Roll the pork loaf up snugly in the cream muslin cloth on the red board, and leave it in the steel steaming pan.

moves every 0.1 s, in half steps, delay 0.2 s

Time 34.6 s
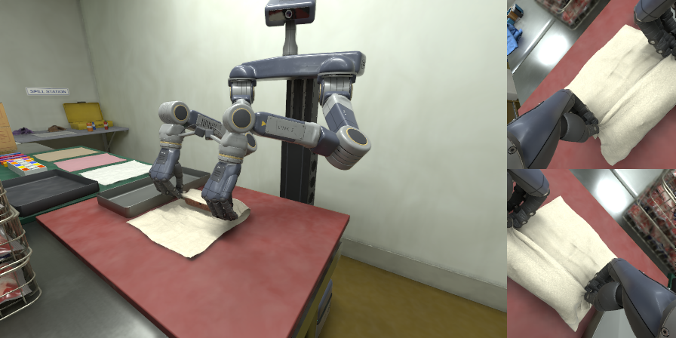C518 R444569409516594531459534416000t514541624i520553626m504547625r487550622l472552610e490544469 L483570381524594525565466568000t514462625i519449626m504450625r487450622l471448610e564532401

Ri500512499m500512500r500510499 L500500503i501486500m500488500r501490499l502493499
Rt500496500l501503499 Lt500505500i500495500l501498499
Lt500501500i500499500m500499500
hold
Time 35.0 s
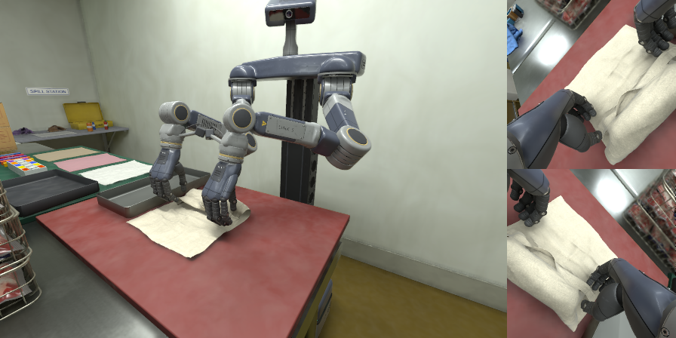C518 R444569409516594531459535416029t515524625i521569625m504567625r487569622l472570609e490544469 L483570381524594525565466568030t515476625i521431625m504431625r488431622l472429610e564532401

hold
R500496503499500502500t500496500i500504500m500504500r500504500l500504500 L500496503499500502500t500503500i500497500m500496500r500496500l500496500
R498482499492500504500t500493500i500506500m500507500r500507500l500507500 L500482500492500506500t500507500i500493500m500493500r500493500l500493500
R495466496484500507500 L498464496487500513500t500506500i500494500
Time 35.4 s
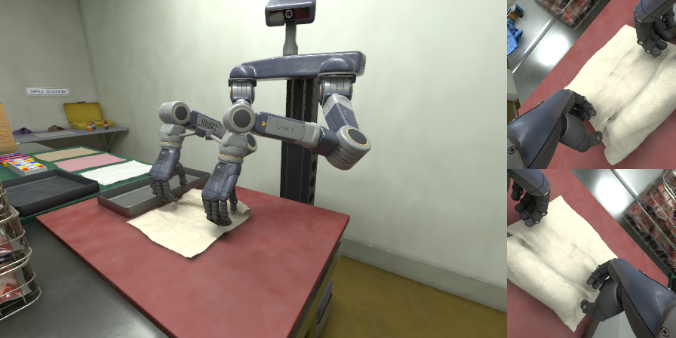C518 R444569409516594531459535416030t515524624i521570625m504569625r487570621l472572609e490545469 L483570381523594525565466568031t515476625i521430625m504431625r488430621l472428609e564532401

R495454496478500510500 L497450495483500517500
R495450496477500512500 L495444496480500517500e519492493
R495458496478500510500 L497452497483500514500
R497470497484500507500 L497466497488500511500
